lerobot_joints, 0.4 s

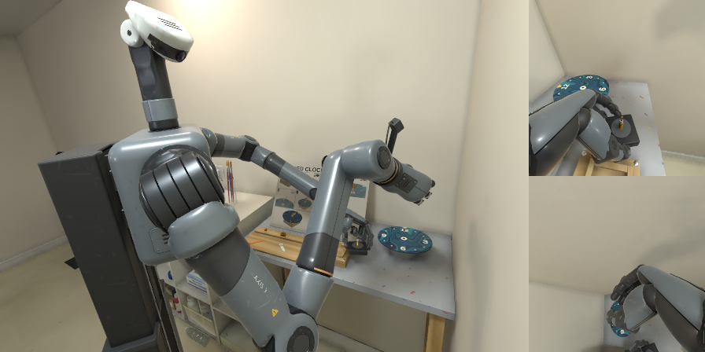R joints 17 14 -17 127 7 -83 124, 605 -112 353, 61 74 -28, 54 -65 -54, 18, tips 17 29 123, 25 63 124, 6 65 124, -14 66 121. L joints 58 54 -84 96 88 -21 34, 569 51 73, -30 -49 -82, -91 40 9, 32, tips 16 -13 123, 26 -79 125, 6 -45 63, -13 -42 57. Torso joints 777. Base. Camera 105 -595 592, 24 92 -30, 95 -28 -11
{"right_j1.pos": 17.3, "right_j2.pos": 13.7, "right_j3.pos": -16.8, "right_j4.pos": 127.3, "right_j5.pos": 6.9, "right_j6.pos": -82.6, "right_j7.pos": 124.4, "right_grip.pos": 19, "right_thumb_x.pos": 17.4, "right_thumb_y.pos": 29.4, "right_thumb_z.pos": 122.8, "right_index_x.pos": 25.0, "right_index_y.pos": 63.2, "right_index_z.pos": 124.2, "right_middle_x.pos": 5.6, "right_middle_y.pos": 65.3, "right_middle_z.pos": 124.2, "right_ring_x.pos": -14.3, "right_ring_y.pos": 66.3, "right_ring_z.pos": 121.2, "left_j1.pos": 58.1, "left_j2.pos": 54.2, "left_j3.pos": -84.0, "left_j4.pos": 95.5, "left_j5.pos": 87.9, "left_j6.pos": -20.6, "left_j7.pos": 34.2, "left_grip.pos": 34, "left_thumb_x.pos": 15.6, "left_thumb_y.pos": -13.1, "left_thumb_z.pos": 123.4, "left_index_x.pos": 26.4, "left_index_y.pos": -78.7, "left_index_z.pos": 124.7, "left_middle_x.pos": 5.6, "left_middle_y.pos": -44.9, "left_middle_z.pos": 63.2, "left_ring_x.pos": -13.5, "left_ring_y.pos": -42.1, "left_ring_z.pos": 56.8, "t1.pos": 777.1, "forward.pos": 0.0, "left.pos": 0.0, "turn_left.pos": 0.0}

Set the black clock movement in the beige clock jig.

{"right_j1.pos": 16.1, "right_j2.pos": 12.7, "right_j3.pos": -16.8, "right_j4.pos": 114.7, "right_j5.pos": 16.3, "right_j6.pos": -76.4, "right_j7.pos": 131.0, "right_grip.pos": 22, "right_thumb_x.pos": 17.2, "right_thumb_y.pos": 27.6, "right_thumb_z.pos": 123.6, "right_index_x.pos": 25.0, "right_index_y.pos": 65.8, "right_index_z.pos": 125.2, "right_middle_x.pos": 5.6, "right_middle_y.pos": 65.2, "right_middle_z.pos": 124.9, "right_ring_x.pos": -14.8, "right_ring_y.pos": 66.2, "right_ring_z.pos": 121.2, "left_j1.pos": 50.5, "left_j2.pos": 57.1, "left_j3.pos": -70.6, "left_j4.pos": 90.2, "left_j5.pos": 114.7, "left_j6.pos": -38.6, "left_j7.pos": -7.6, "left_grip.pos": 17, "left_thumb_x.pos": 19.2, "left_thumb_y.pos": -33.1, "left_thumb_z.pos": 120.4, "left_index_x.pos": 24.4, "left_index_y.pos": -58.7, "left_index_z.pos": 120.7, "left_middle_x.pos": 5.6, "left_middle_y.pos": -44.9, "left_middle_z.pos": 63.1, "left_ring_x.pos": -13.3, "left_ring_y.pos": -41.3, "left_ring_z.pos": 57.6, "t1.pos": 777.6, "forward.pos": 0.1, "left.pos": 0.0, "turn_left.pos": 0.0}
